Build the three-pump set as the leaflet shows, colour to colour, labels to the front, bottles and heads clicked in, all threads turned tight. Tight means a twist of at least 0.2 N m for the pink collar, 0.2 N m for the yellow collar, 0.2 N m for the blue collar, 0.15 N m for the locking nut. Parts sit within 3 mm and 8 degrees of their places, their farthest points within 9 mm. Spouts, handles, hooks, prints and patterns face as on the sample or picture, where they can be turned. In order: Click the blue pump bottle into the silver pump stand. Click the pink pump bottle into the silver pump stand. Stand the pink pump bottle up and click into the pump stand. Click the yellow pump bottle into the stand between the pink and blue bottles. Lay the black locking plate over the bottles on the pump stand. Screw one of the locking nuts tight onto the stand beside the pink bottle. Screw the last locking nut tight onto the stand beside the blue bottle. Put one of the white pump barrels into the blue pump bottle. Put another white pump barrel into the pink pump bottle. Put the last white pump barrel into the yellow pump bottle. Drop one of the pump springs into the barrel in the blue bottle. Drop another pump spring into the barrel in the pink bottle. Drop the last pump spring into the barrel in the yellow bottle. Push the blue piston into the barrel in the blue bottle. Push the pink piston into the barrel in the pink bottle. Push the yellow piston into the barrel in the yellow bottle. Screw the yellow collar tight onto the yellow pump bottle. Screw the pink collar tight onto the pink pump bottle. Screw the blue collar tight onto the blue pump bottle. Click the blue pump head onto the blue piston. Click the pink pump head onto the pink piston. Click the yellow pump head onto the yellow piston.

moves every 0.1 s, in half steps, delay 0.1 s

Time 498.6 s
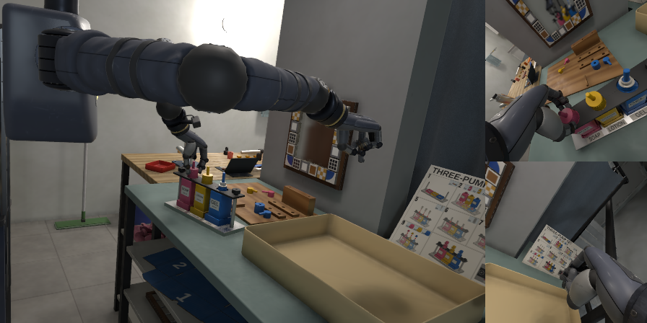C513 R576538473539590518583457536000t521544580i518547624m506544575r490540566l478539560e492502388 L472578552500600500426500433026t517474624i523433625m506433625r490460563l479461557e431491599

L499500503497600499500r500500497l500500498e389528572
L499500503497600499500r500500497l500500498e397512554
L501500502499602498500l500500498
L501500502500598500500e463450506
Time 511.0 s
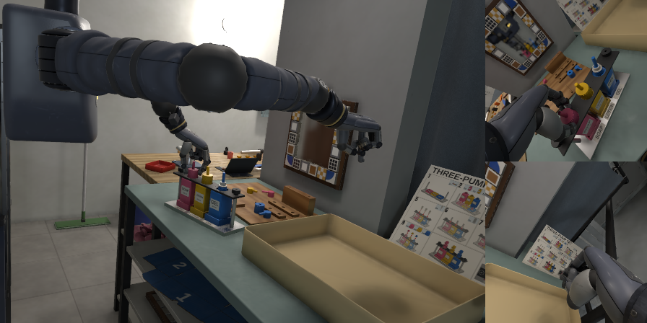C513 R576538473539590518583457536000t521544580i518547624m506544575r490540566l478539560e492502388 L472578552500600500404500471027t515475625i524434626m506432626r490460566l479461560e412504613

L500508500500506500500t502473491i498513496m499511496l501500497
L501512502500506500500m500511496r500500497
L501516502500506500500t502474491r500500497l501499498
L501520502501524502500r500500497l500500498
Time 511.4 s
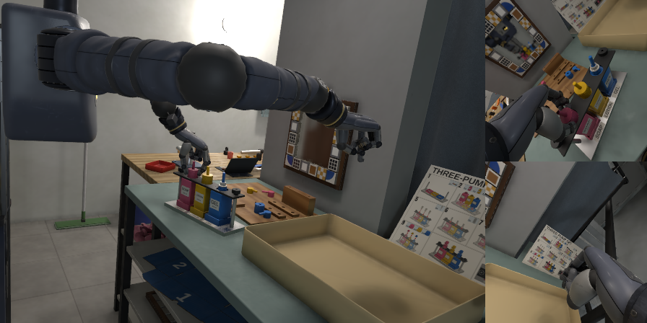C513 R575538473539590518583457536000t521544580i518547624m506544575r490540566l478539560e492502388 L471579552501600500403501475024t516473624i524435625m506434624r491460562l479461556e411503613

L501520502499562503500r500500497l500500498e460482514
L500520500499590503500e456460516
L499520498499602503500r500499497l500499498e481440503
L498518496499588503500
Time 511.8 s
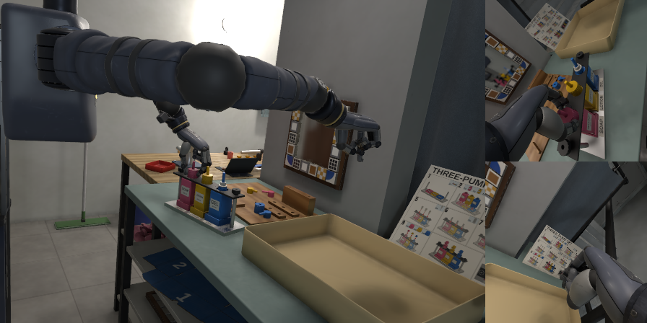C513 R575538473539590518583457536000t521544580i518547624m506544575r490540566l478539560e492502388 L472579552500600500403500523022t525472623i523434625m506436623r491460559l479460554e405498616

L497516495498548501500
Lt490476492r499499499l500499498
hold
hold
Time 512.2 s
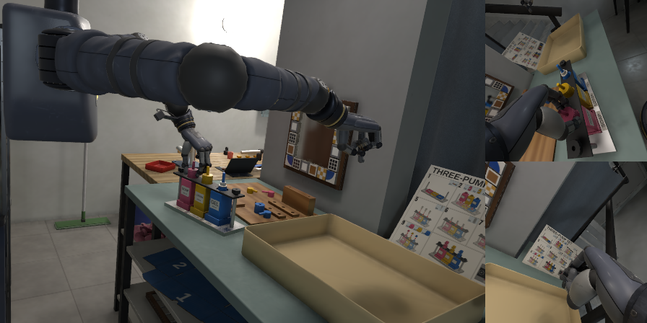C513 R575538473539590518583457536000t521544580i518547624m506544575r490540566l478539560e492502388 L472580553501600500413500550019t531471622i523434625m505439622r490459557l478459552e405488614

L495512494t493486497i500508498m500503499
L495510494t498498500i500502500m500501500l500500501e497514504
L495508494t500501500i500499500m500499500e496518505
L495506494t500503500i500498500m500497500e496514505
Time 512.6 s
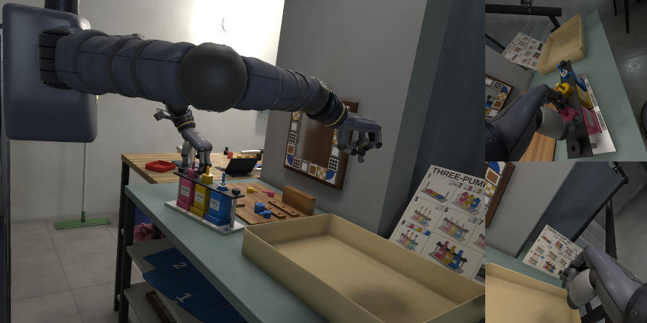C513 R576538473539590518583457536000t521544580i518547624m506544575r490540566l478539560e492502388 L472580553500600500413500550020t532471623i523433625m505439622r490458556l478458551e405489615

L495504494t499504500i500497500m500495500e496510505
L495500494500502500500t496507501i500494500m501490501r500501501l501501501e496512502
L496490493t490508502i500493500m501486503r500501504l501502503e491504505
L500482500t488506502i501495500m502487503l500501502e488502504
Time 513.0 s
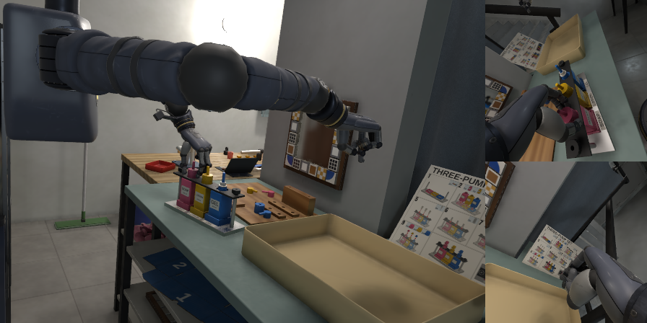C513 R576538473539590518583457536000t521544580i518547624m506544575r490540566l478539560e492502388 L472580552500600500414500551032t530477623i523428625m505432623r490459557l478459552e404491615

L511476521500494500500t489503501m501494502r500500506l500501505e479504507
L525474543500484500500t493502500m501500500r500500505e470510511
L533482559500474500500t496501500m500502500r500500504l501501504e473522509
L533492564500468500500m500501500r500500502l501500502
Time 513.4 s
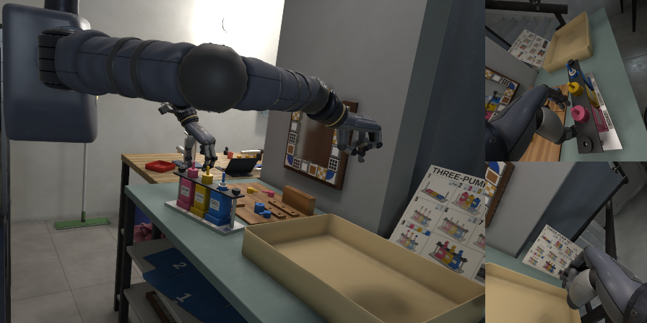C513 R576538473539590518583457536000t521544580i518547624m506544575r490540566l478539560e492502388 L475574558500600500410500544042t517482624i524425625m506424625r490460564l478461558e399492617

L534498566500466500500
L539500565500464500500t499500500r500500501
L539500565500464500500
L537498566500464500500
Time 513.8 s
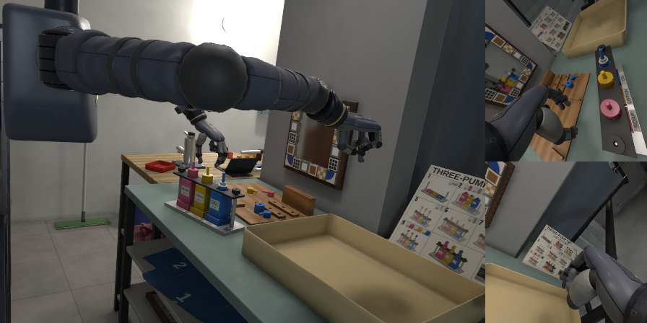C513 R576538473539590518583457536000t521544580i518547624m506544575r490540566l478539560e492502388 L483574572500600499402500519043t515482624i524425625m506424625r490460566l479461559e397495618

L535500567502464499500
L537500566502464499500e518500495
L537498566502466499500
L536498565500468500500
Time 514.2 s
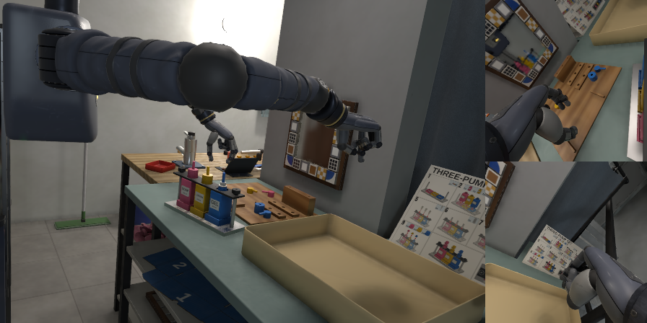C513 R576538473539590518583457536000t521544580i518547624m506544575r490540566l478539560e492501388 L491574587500600500400500492043t515482624i524425625m506424625r490460566l479461559e398496618

L531498554500478500500
L522500543502488499500
L512500523
hold
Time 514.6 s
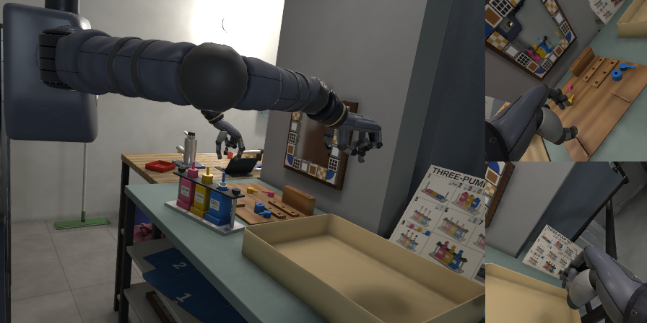C513 R576538473539590518583457536000t521544580i518547624m506544575r490540566l478539560e492501388 L497574598500600500402500478043t515482624i524425625m506424625r490460566l479461559e401497617

L500498500500500500500
hold
hold
B500500499
B500500490
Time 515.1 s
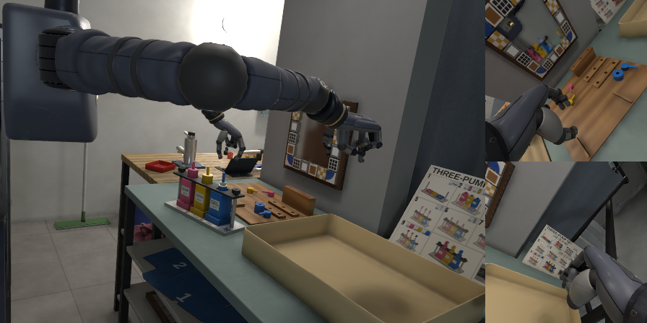C513 R576538473539590518583457536000t521544580i518547624m506544575r490540566l478539560e492501388 L497573598500600500402500478043t515482624i524425625m506424625r490460566l479461559e402497617

B500500474
R500500496 L502500495 B500500456
B500500443
R502502490 L503498492 B500500437
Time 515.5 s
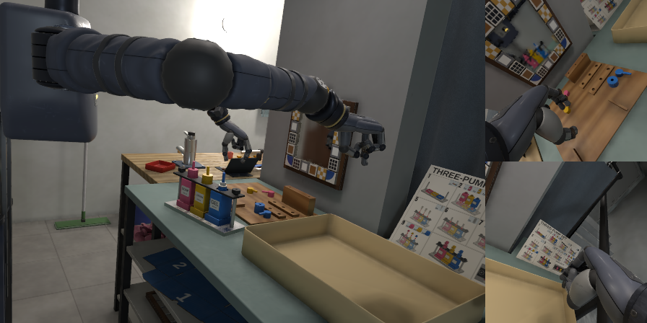C513 R574538461540590515585457530000t521544580i518547624m506544575r490540566l478539560e485501381 L505574590500600500401500485043t515482624i524425625m506424625r490460566l479461559e411497615

B500500438
B500500445
B500500457
R498498505 L498500505 B500500474
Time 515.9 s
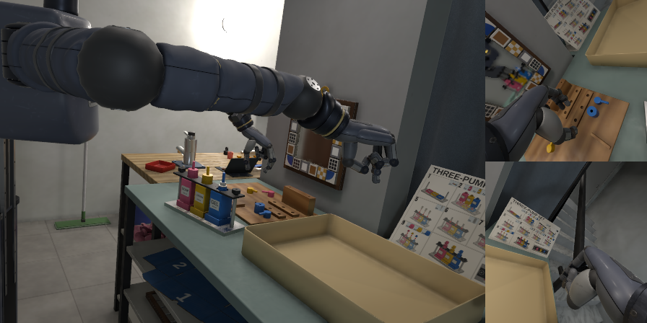C513 R568538424542590508589457514000t521544580i518547624m506544575r490540566l478539560e465501364 L524573565500600500400500503043t515482624i524425625m506424625r490460566l479461559e436497608

R501498506
R502498508 L499500507
hold
hold
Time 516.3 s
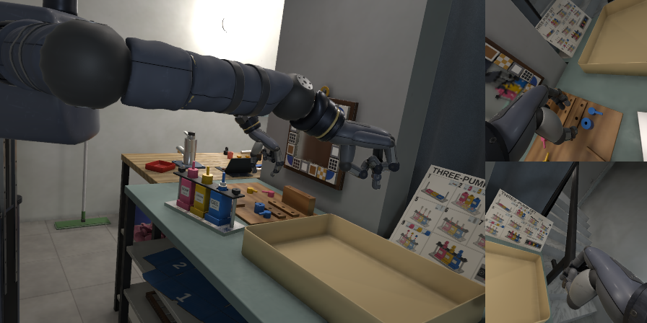C513 R565538417543590506590457510000t521544580i518547624m506544575r490540566l478539560e460501361 L528573559500600500400500508043t515482624i524425625m506424625r490460566l479461559e442497605

R499500498 L499500498
hold
hold
L500500500
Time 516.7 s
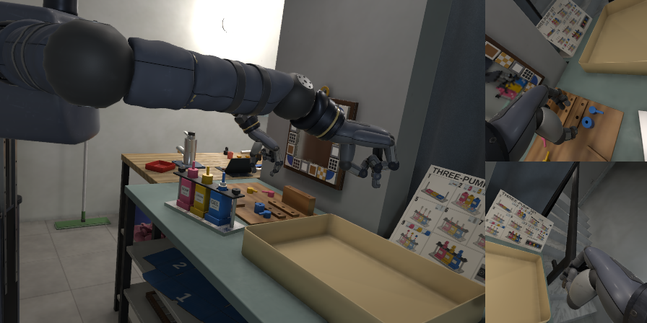C513 R565538417543590506590457510000t521544580i518547624m506544575r490540566l478539560e460501361 L527573560500600500400500508043t515482624i524425625m506424625r490460566l479461559e441497606

hold
hold
hold
L500498500500494500500
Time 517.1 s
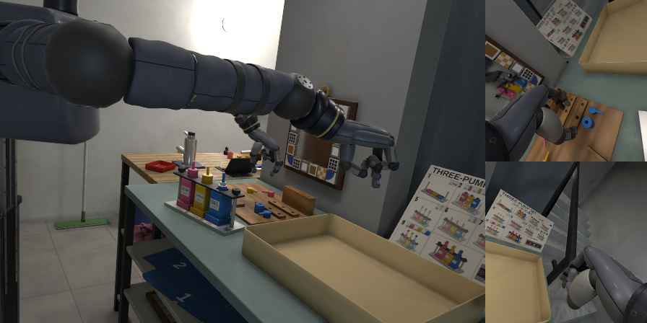C513 R565538417543590506590457510000t521544580i518547624m506544575r490540566l478539560e460501361 L527573560500600500400500508043t515482624i524425625m506424625r490460566l479461559e441497606

L500498500500458500500e509518495
L498500501500420500500
L501500502500400500500
L503500501502404499500
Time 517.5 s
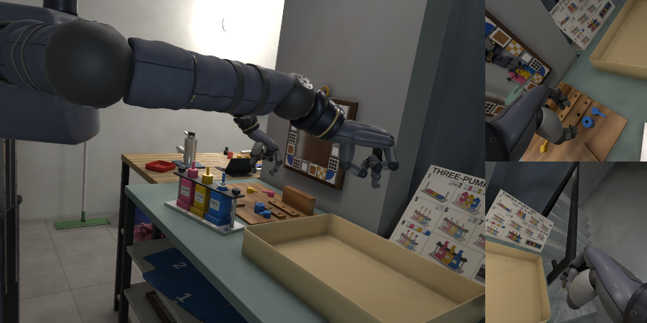C513 R565538417543590506590457510000t521544580i518547624m506544575r490540566l478539560e460502361 L527573560500600499403500478043t515482624i524425625m506424625r490460566l479461559e444500604

L502514499502440499500
L500530500501478502500
L498550505501496502500e511518490
L498564505e509522491
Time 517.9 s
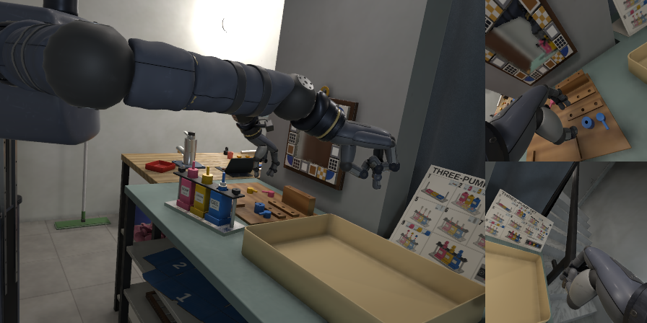C513 R566538417542590506590457510000t521544580i518547624m506544575r490540566l478539560e460502361 L528576560500600500423500437043t515482624i524425625m506424625r490460566l479461559e452503598

L499570503
L501568502
L501556502
L500538500
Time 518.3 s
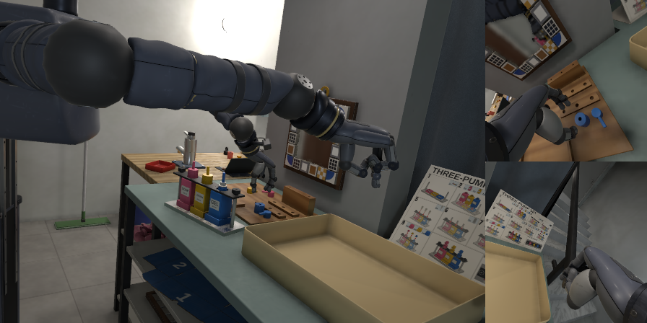C513 R565538417543590506590457510000t521544580i518547624m506544575r490540566l478539560e460502361 L528591561500600500423500437043t515482624i524425625m506424625r490460566l479461559e454509595

L498518501
hold
hold
hold
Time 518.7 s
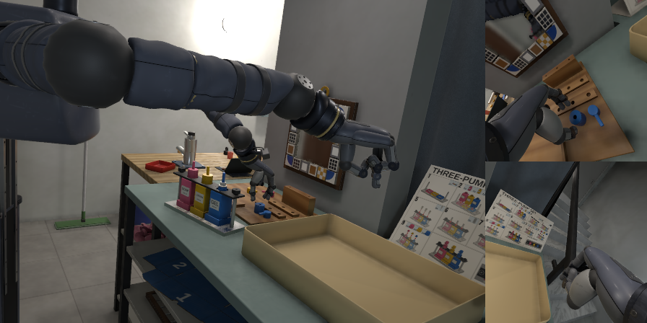C513 R565538417543590506590457510000t521544580i518547624m506544575r490540566l478539560e460502361 L528596561500600500423500437043t515482624i524425625m506424625r490460566l479461559e454512594

hold
hold
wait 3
L504516498
L504530495
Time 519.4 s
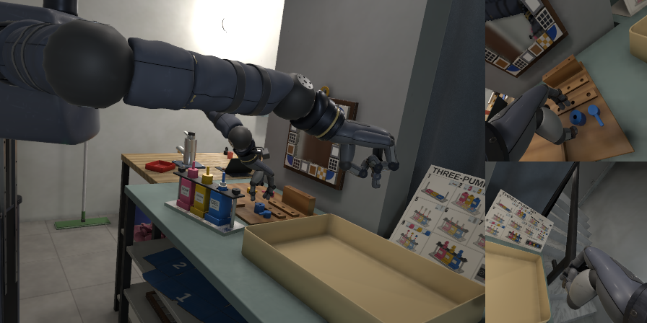C513 R565538417543590506590457510000t521544580i518547624m506544575r490540566l478539560e460502361 L528596561500600500423500437043t515482624i524425625m506424625r490460566l479461559e454512594

L503534494e510514485
L501526497e510508488
L500516500
hold
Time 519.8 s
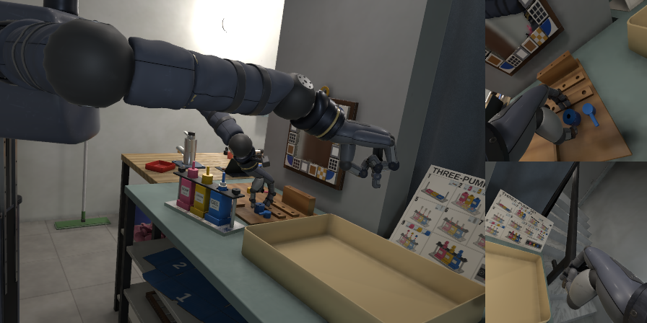C513 R566538417543590506590457510000t521544580i518547624m506544575r490540566l478539560e460501361 L528602560500600500423500437043t515482624i524425625m506424625r490460566l479461559e456515592

hold
hold
Lt500495500i500503500m500504500
Lt500489500i500510500m500511500
Lt500495499i500501500m500502500
